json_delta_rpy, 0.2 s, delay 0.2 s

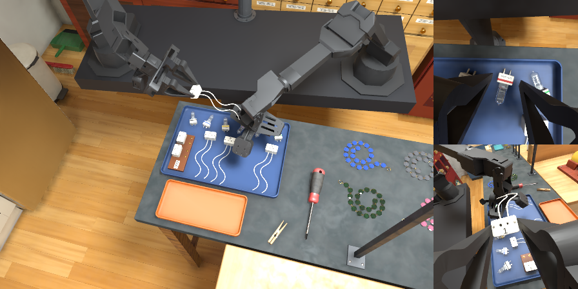R 379 -78 1080, 17 79 -59, 99 -15 7, 34. L 353 108 887, -35 13 -93, 34 94 0, 40. Camera 893 110 1746, -47 -13 -87, -14 99 -7

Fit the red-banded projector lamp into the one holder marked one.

{"right": {"grip": 0.37}, "left": {"position": {"x": -0.3, "y": 0.3, "z": -1.9}, "rotation": {"roll": 0.1, "pitch": 0.1, "yaw": -0.1}}}
